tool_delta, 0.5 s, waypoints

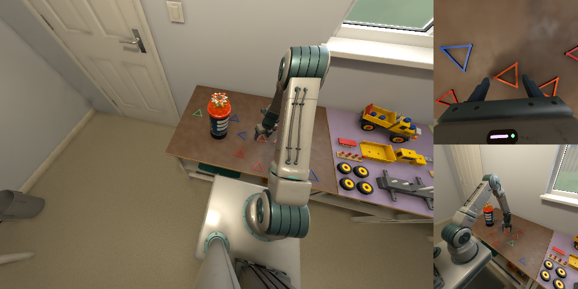R 282 767 482, 0 100 0, 96 0 28, 73. Base. Camera 1538, 0 87 49, 100 0 0

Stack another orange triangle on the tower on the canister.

R500500518500500500500 B500500500
